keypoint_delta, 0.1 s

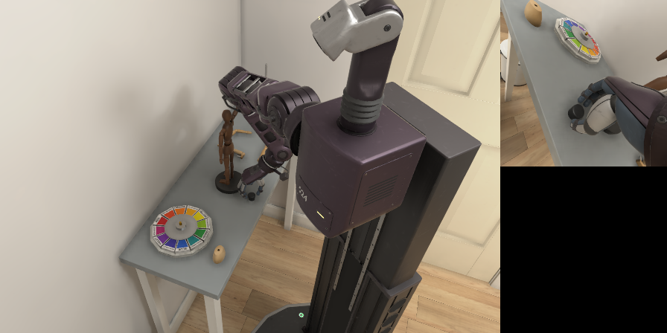R 8 1016 934, 0 100 1, -99 0 -17, 32, tips 13 17 104, 20 61 105, 5 61 105, -8 34 56, -18 33 50. Base. Camera 1042, 0 69 72, 100 0 0

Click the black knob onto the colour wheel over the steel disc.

R499505500494499499508499501t500503500i500495500m500496500r500500500l500500499 B500500500
